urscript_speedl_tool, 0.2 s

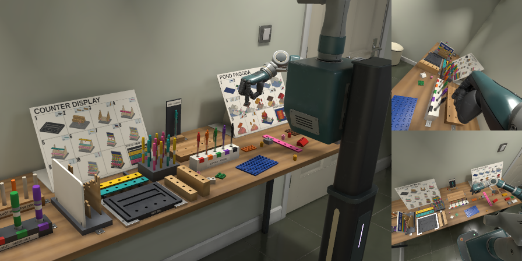R 224 550 1713, -27 94 -21, -85 -33 -42, 0, tips 21 45 80, 17 48 125, 6 44 74, -10 40 66, -22 39 60. Base. Camera 785, 1 37 93, 100 -4 0

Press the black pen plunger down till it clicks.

halt
